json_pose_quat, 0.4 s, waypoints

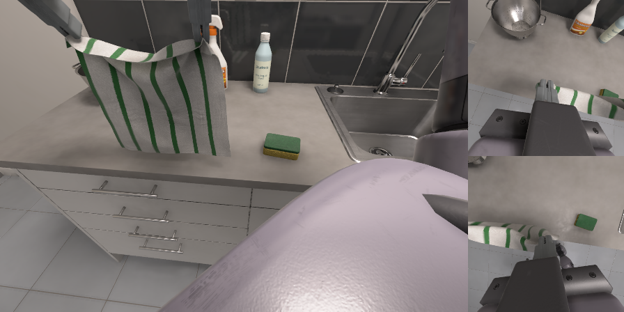R 438 -239 1210, 30 -15 -94, -44 -90 -1, 2. L 587 -78 1213, 50 -41 -76, -63 -77 0, 2. Camera 123 -52 1268, 57 -46 -68, -63 -78 0
{"right": {"position": [0.438, -0.239, 1.210], "rotation": [0.037, 0.959, -0.225, 0.167], "gripper": 0.002}, "left": {"position": [0.587, -0.078, 1.213], "rotation": [0.116, 0.883, -0.317, 0.326], "gripper": 0.002}}

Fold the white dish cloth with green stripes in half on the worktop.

{"right": {"position": [0.438, -0.239, 1.212], "rotation": [0.037, 0.959, -0.226, 0.168], "gripper": 0.004}, "left": {"position": [0.587, -0.078, 1.215], "rotation": [0.116, 0.883, -0.316, 0.326], "gripper": 0.006}}
